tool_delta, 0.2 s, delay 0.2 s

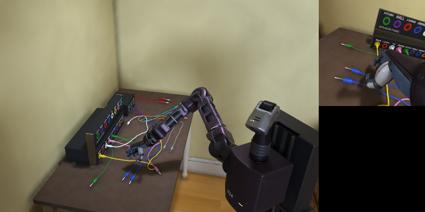R -119 982 1213, -21 90 -39, -88 0 48, 14, tips 15 21 91, 14 58 91, 5 37 62, -8 34 56, -18 33 49. Base. Camera 1054, 1 48 88, 100 -1 0

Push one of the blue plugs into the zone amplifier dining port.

R508481519510499480501t500499500i500500500m500500500r500500500l500500500 B500500500
